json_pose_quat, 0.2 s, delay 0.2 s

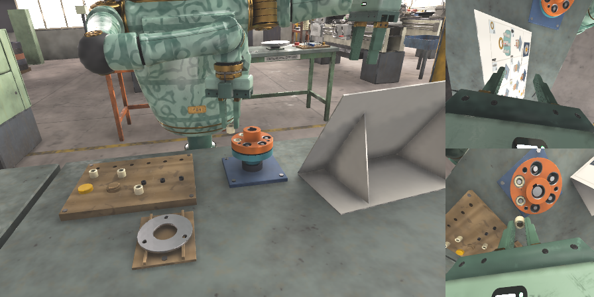R 357 83 143, 0 0 -100, 37 93 -1, 21. L 412 387 297, 2 -9 -100, -100 -2 -2, 60. Base. Camera 1065 1 408, -90 8 -43, 11 99 -5
{"right": {"position": [0.357, 0.083, 0.143], "rotation": [0.000, -0.187, -0.982, 0.003], "gripper": 0.021}, "left": {"position": [0.412, 0.387, 0.297], "rotation": [0.027, 0.712, -0.700, 0.039], "gripper": 0.060}, "base": [0.000, 0.000, 0.000]}

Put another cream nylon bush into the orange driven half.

{"right": {"position": [0.365, 0.124, 0.123], "rotation": [-0.002, -0.186, -0.982, -0.002], "gripper": 0.000}, "left": {"rotation": [0.028, 0.712, -0.700, 0.039]}}
